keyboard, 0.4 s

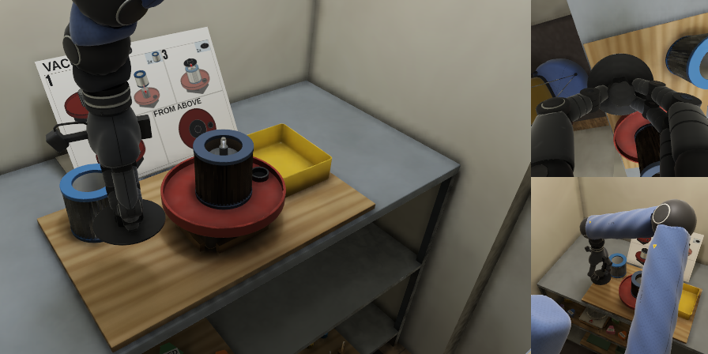R -191 486 565, 2 100 0, -37 1 93, 32, tips 0 -27 175, 15 28 177, -15 27 178. Base. Camera 679, 3 59 80, 100 -5 0

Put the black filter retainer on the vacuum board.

> a1 f90 s1 x15
